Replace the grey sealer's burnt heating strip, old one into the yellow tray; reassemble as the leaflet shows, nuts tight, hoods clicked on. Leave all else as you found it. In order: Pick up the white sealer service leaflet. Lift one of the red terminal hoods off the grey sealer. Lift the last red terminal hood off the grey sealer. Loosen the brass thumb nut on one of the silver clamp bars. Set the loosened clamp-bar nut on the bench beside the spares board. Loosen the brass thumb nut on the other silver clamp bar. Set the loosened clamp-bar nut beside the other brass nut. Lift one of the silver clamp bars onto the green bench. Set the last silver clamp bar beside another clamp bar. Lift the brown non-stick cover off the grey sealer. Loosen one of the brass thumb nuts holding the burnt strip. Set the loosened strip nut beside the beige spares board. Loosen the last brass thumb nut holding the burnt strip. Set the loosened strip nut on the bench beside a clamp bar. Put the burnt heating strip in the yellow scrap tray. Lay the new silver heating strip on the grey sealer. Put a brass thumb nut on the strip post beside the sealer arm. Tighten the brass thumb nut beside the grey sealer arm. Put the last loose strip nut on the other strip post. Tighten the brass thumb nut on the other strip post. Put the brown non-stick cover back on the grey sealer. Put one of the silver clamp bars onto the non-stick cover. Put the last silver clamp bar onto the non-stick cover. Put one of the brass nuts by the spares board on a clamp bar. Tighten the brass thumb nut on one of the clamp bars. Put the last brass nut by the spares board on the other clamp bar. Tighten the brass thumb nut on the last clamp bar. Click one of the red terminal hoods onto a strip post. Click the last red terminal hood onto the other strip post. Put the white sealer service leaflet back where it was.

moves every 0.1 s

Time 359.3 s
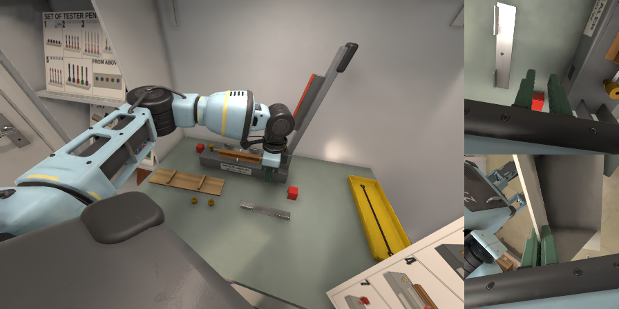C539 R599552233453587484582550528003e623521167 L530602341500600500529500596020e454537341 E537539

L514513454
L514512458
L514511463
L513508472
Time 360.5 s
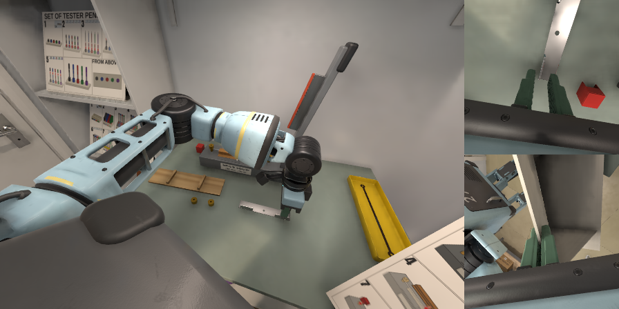C539 R599552233453587484582550528003e623521167 L539610318500600500529500596020e466541339 E537539

L499520501500501500500
L500519501
L500516500
L500512500
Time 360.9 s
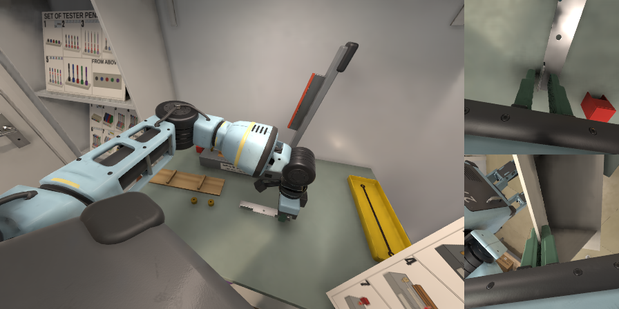C539 R599552233453587484582550528003e623521167 L539618318500600500530500595020e466545339 E537539

L500507499
hold
hold
L499500500500500500480
hold
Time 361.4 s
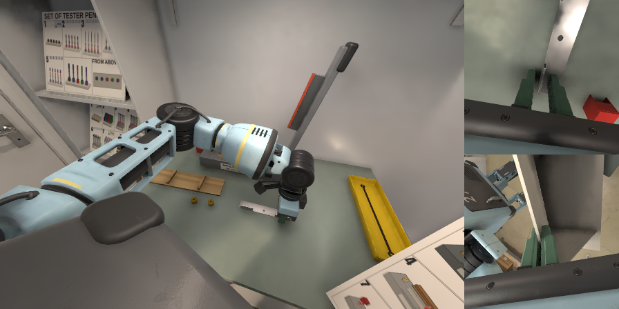C539 R599552233453587484582550528003e623521167 L539619318500600500530500595016e466546338 E537539

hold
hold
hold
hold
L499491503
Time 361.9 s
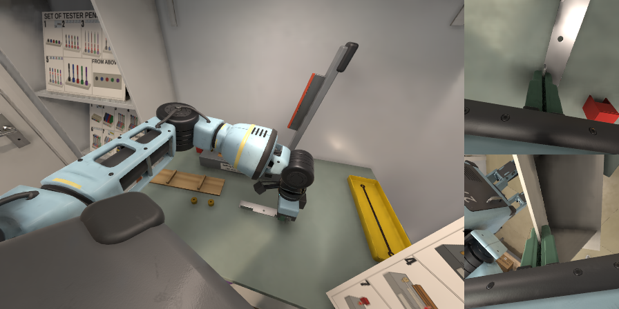C539 R599552233453587484582550528003e623521167 L539619318500600500530500595002e466546339 E537539

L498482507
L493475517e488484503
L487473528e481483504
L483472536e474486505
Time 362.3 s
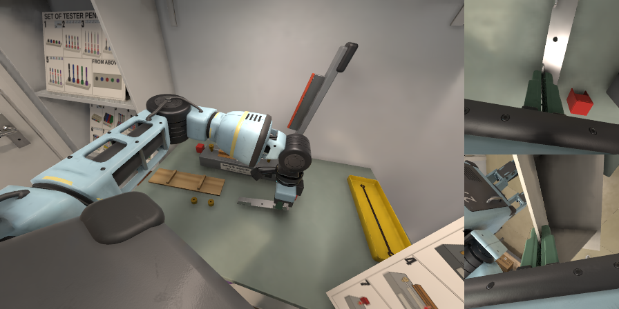C539 R599552233453587484582550528003e623521167 L536610325500600500530500595004e461541340 E537539

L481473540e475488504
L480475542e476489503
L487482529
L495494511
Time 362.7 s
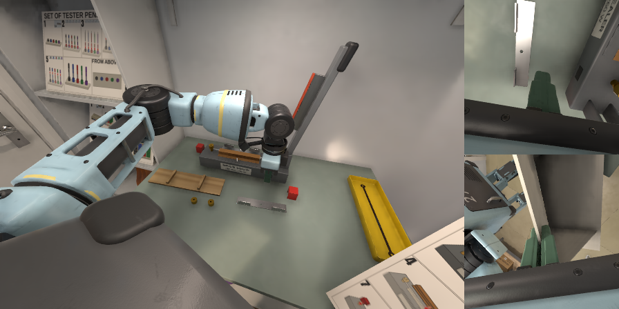C539 R599551233453587484582550528003e623521167 L528599341500600499530501595000e452536341 E537539

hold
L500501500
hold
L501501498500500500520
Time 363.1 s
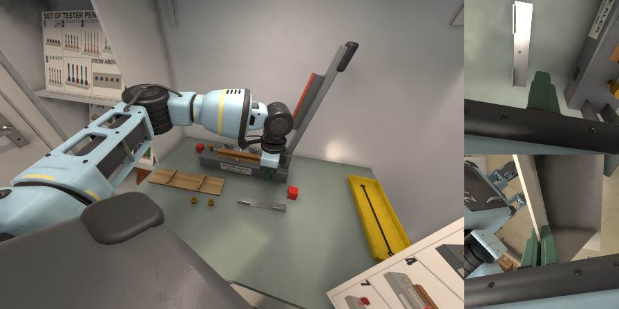C539 R599551233453587484582550528003e623521167 L528599341500600500530500595000e451536341 E537539

L505504490500498500500
L510509481500497500500
L515515473500496500500
L518519468500496500500
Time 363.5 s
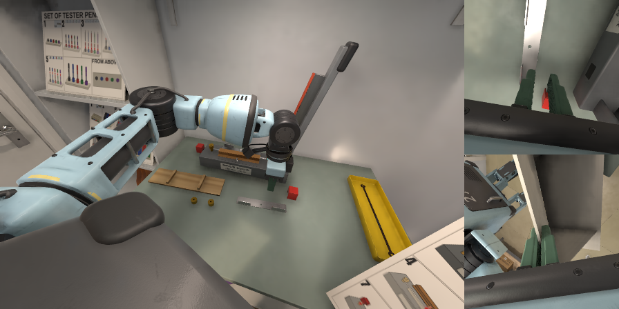C539 R599551233453587484582550528003e623520167 L532603334500600500526500597020e456538341 E537539

L515516472500496500500
L511510479500496500500
L506505489e508499498
hold
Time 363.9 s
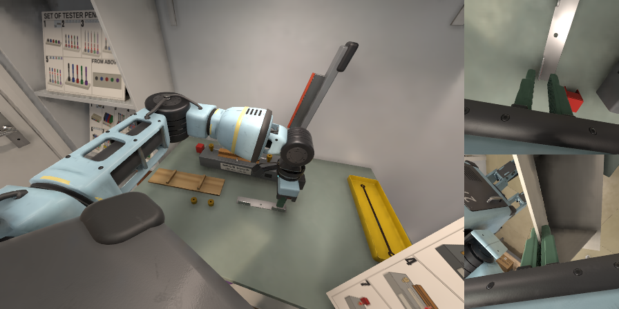C539 R599551233453587484582550528003e623521167 L537608325500600500521500598020e463540339 E537539

hold
hold
hold
hold
L501508500
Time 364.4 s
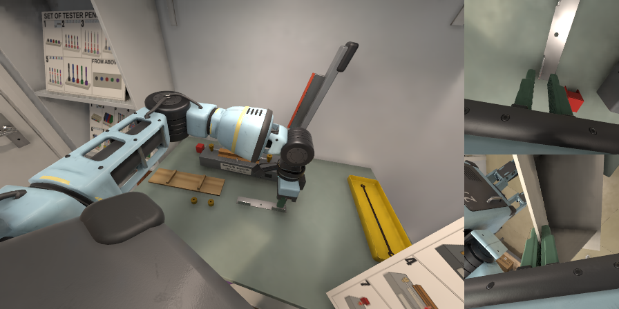C539 R599552233453587484582550528003e623521167 L537608325500600500521500598020e463540339 E537539

L501517500500501500500
L501521500
L501519500
L500516500
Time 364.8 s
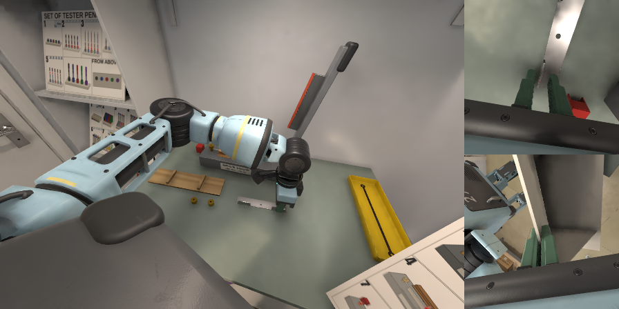C539 R599551233453587484582550528003e623521167 L537616325500600500522500598020e464544339 E537539

L500511500
L500506500
hold
hold
L500500500500500500480
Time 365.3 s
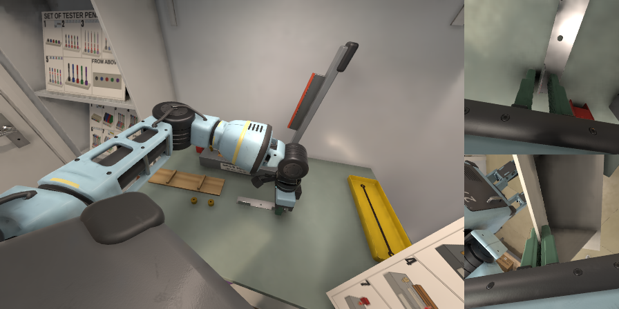C539 R599551233453587484582550528003e623521167 L538619325500600500522500598020e464546339 E537539

hold
hold
hold
hold
hold
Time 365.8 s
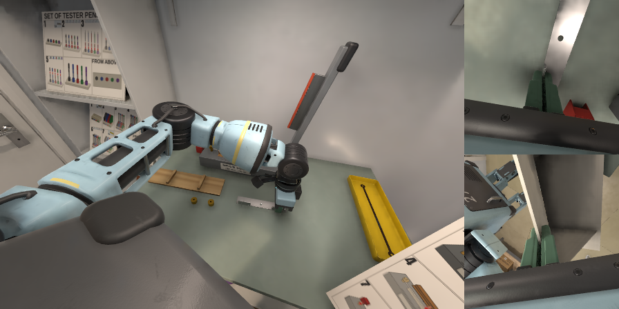C539 R599551233453587484582550528003e623521167 L538619325500600500522500598002e464546339 E537539

L499492502
L497483505
L493475514500501500500e488485503
L488473523500502500500e484484503
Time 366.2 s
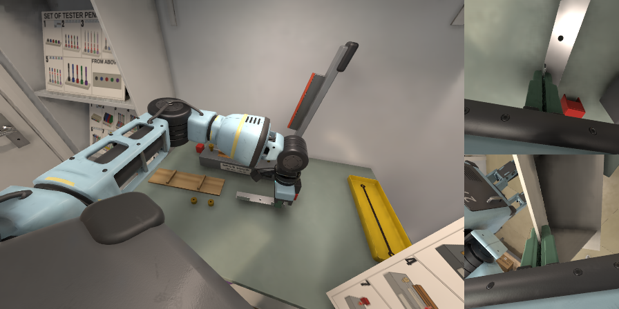C539 R599551233453587484582550528003e622520167 L536613327500600500522500597002e461542340 E537539

L484471531e480485503
L483471535500501500500e478487503
L481475536500502501500e479489502
L482475537501502500500
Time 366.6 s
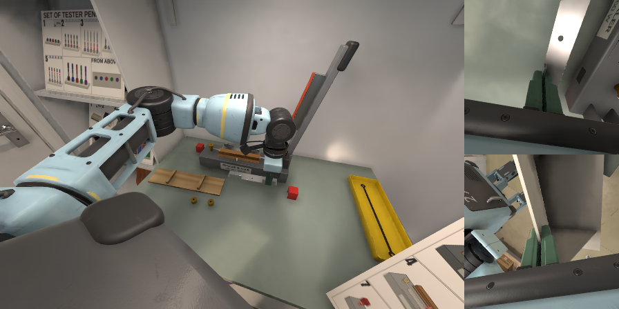C539 R599551233453587484582550528003e623520167 L529601342500600499525501597002e452537341 E537539

L481475538
L480480538500501501500
L482483537500502500500
L484489532
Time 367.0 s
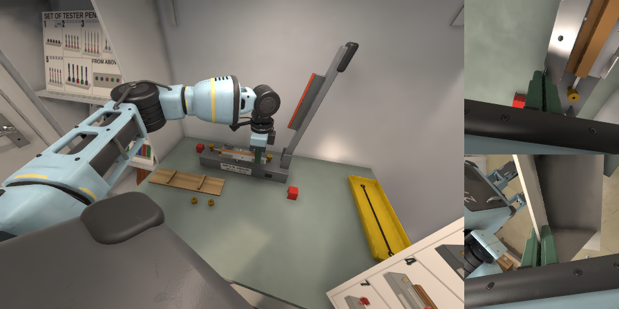C539 R599552233453587484582550528003e623521167 L521592358500600499527501596002e446535341 E537539

L487497524501501501500
L492502515501501501500e498499500
L497503507e500499500
L499500503e500499500
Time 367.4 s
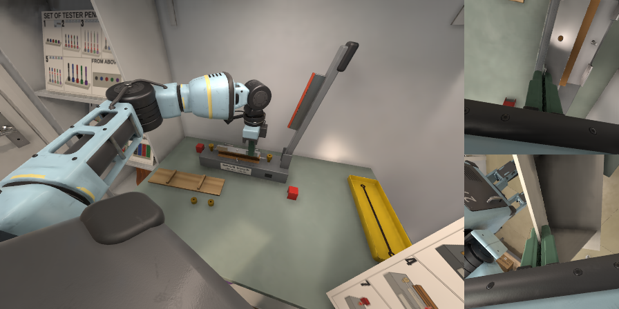C539 R599551233453587484582550528003e623520167 L517592365500600500529500596002e444535341 E537539

Le501499500
hold
L500502499
L500510499
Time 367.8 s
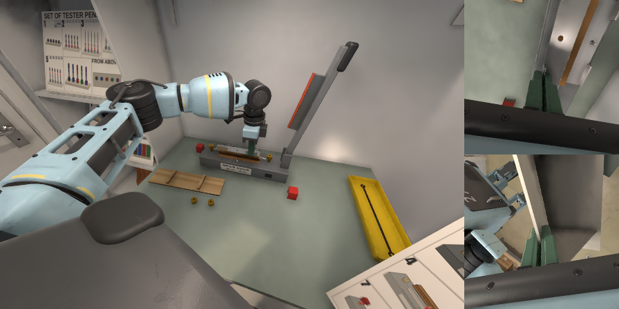C539 R599551233453587484582550528003e623521167 L517592366500600500529500596002e444535341 E537539

L499517499
L499518499
L499514500
L499512500
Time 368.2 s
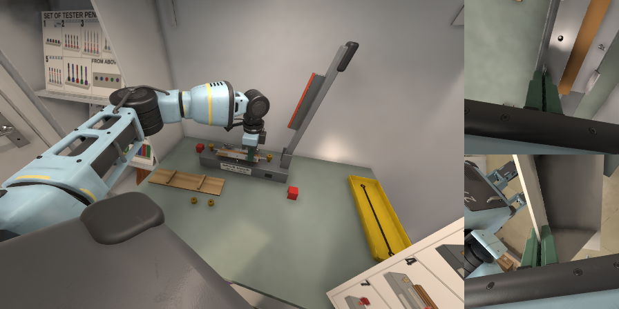C539 R599551233453587484582550528003e623521167 L517599365500600500529500596002e444538341 E537539

L500511500500501500500
L500511500
L500509500
L500505500
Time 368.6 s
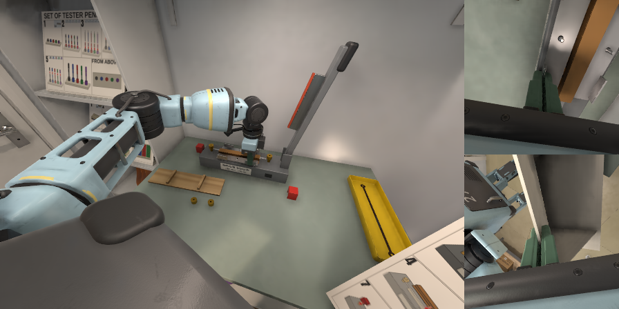C539 R599551233453587484582550528003e623521167 L517604365500600500529500596002e444540342 E537539

hold
hold
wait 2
L500500500500500500513
hold
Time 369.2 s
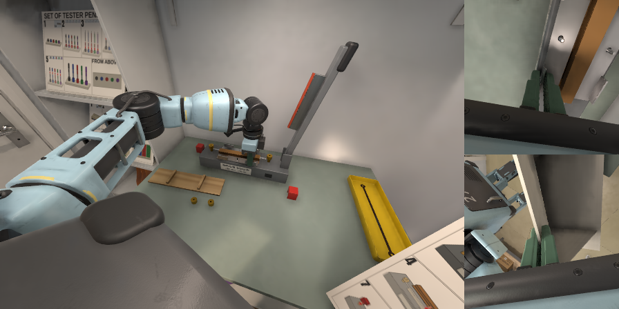C539 R599551233453587484582550528003e623521167 L517604365500600500530500596014e444540342 E537539

hold
hold
L499499500
L499492500e501493500
L498484499
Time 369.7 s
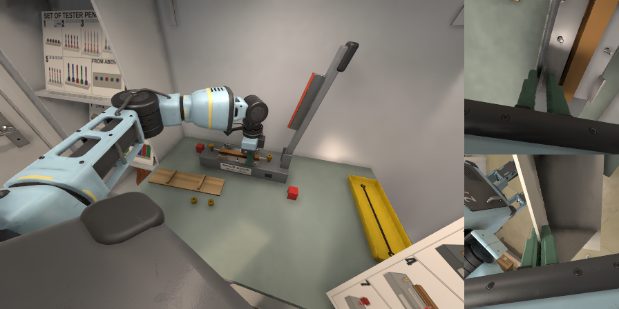C539 R599551233453587484582550528003e623521167 L516602365500600500529500596015e443539342 E537539

L493482494
L484486489
L472493483
L463500477
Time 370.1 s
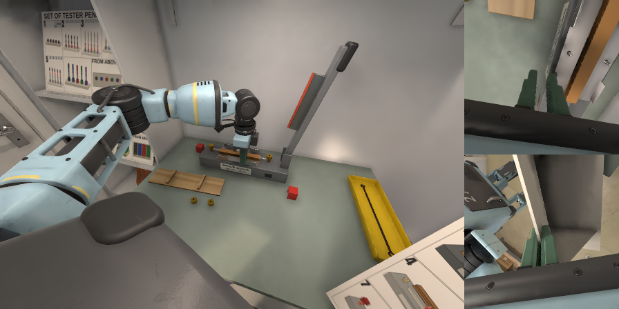C539 R599551233453587484582550528003e622521167 L507597359500600500529500596015e435537341 E537539

L459505473e456501493
L458508473500499500518e455500490
L458511473
L458513473499500501500
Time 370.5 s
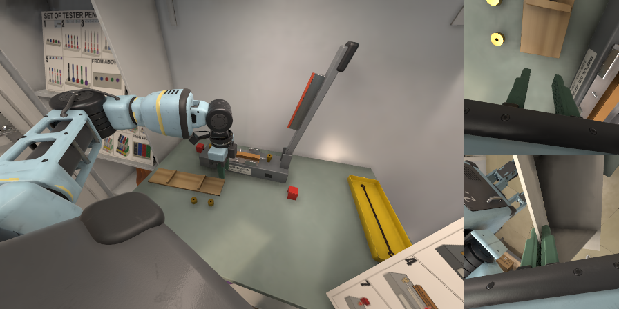C539 R599551233453587484582550528003e623521167 L489600347501600501529499596033e415538337 E537539

L458514473
L459514474
L462512476
L465511478
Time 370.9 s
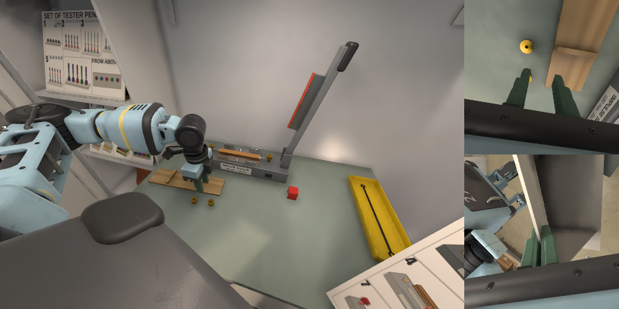C539 R599551233453587484582550528003e623521167 L473606336500600500529500596033e398542329 E537539

L473508482
L481505487
L491502494
L497501498
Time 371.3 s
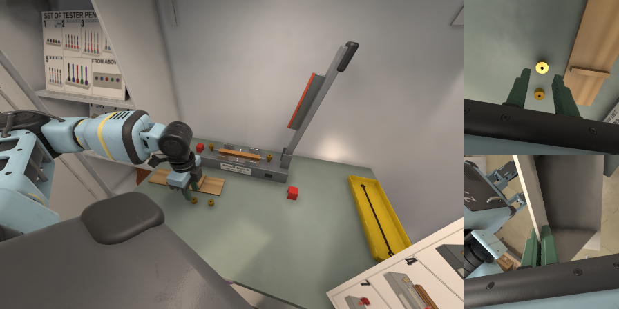C539 R599551233453587484582550528003e623521167 L466608332500600500529500596033e389544322 E537539

hold
hold
L499511501
L499522501
L500524501
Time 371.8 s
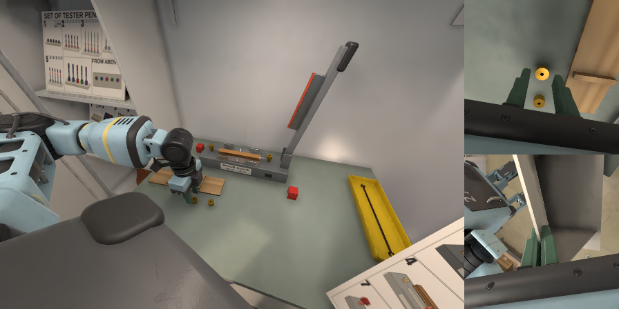C539 R599551233453587484582550528003e623521167 L465614332500600499529501596033e390545323 E537539

L500518501
L500510500
L500503500
hold
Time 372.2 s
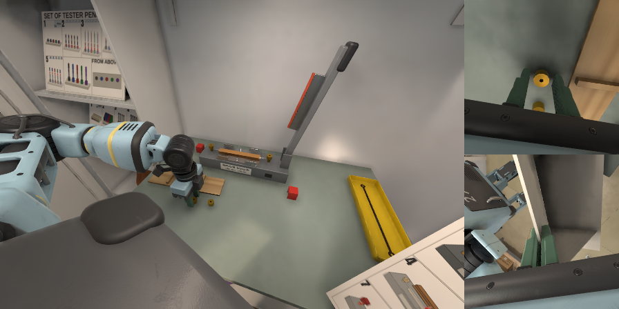C539 R599551233453587484582550528003e623521167 L465617332500600500529500596033e391546323 E537539

L499500500500499500467
hold
L500500500
hold
hold
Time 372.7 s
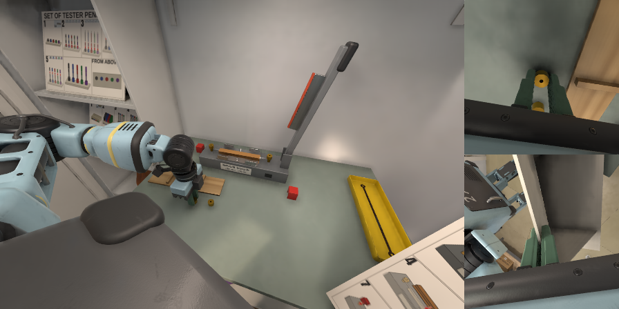C539 R599551233453587484582550528003e623521167 L465617332500600500528500596020e390546323 E537539

hold
L501489501500498500500
L503479504500493500500
L509475511500480500500e507490506
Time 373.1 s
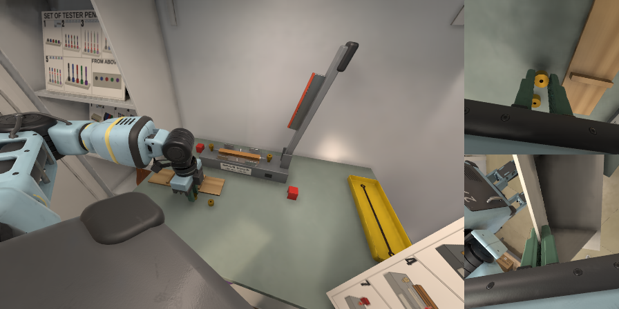C539 R599551233453587484582550528003e623520167 L466612333500600500520500598020e390545323 E537539

L514476517500466500500
L517479522499457500500
L519483524499453500500
L520486525500452500500
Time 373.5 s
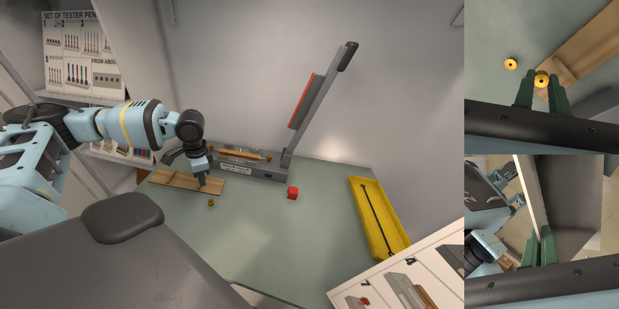C539 R599551233453587484582550528003e623520167 L474603343500600500456500590020e397542328 E537539

L521487525500451499500e521492512
L520489525500451499500e521490511
L520490527500451500500
L521491527499451500500
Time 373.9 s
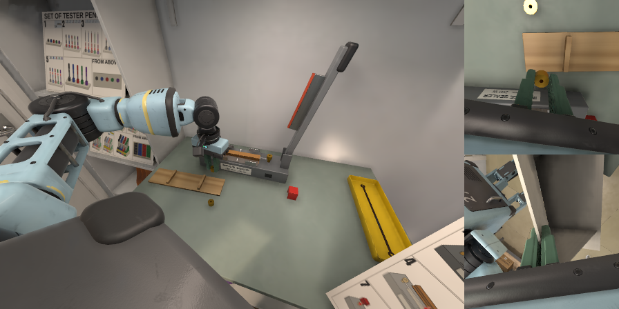C539 R599552233453587484582550528003e623521167 L483599355500600500407500537020e407539334 E537539

L522490527499450499500
L521492526500451499500
L521493527500451500500e526493508
L521494527500451500500e527492507
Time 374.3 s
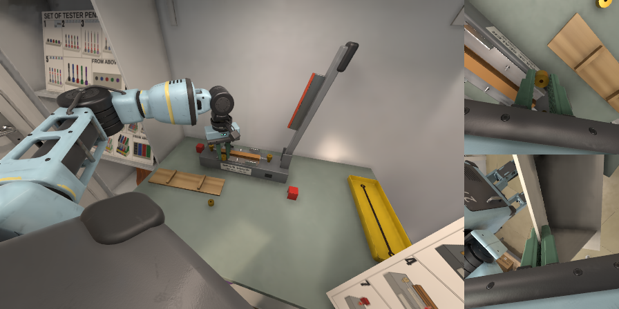C539 R599551233453587484582550528003e623520167 L492595366500600500407500464020e419537338 E537539

L521494527500451500500e530495507
L521494527500451500500e531496506
L521495528500451499500e531498505
L521495528500452499500e533498504
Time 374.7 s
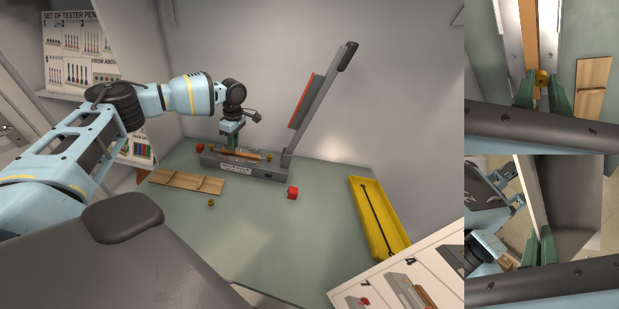C539 R599551233453587484582550528003e623520167 L501593379500600500455500411020e433535341 E537539

L521496526500455500500e535497502
L518497522500465500500
L514499517500477500500
L507500509501489500500
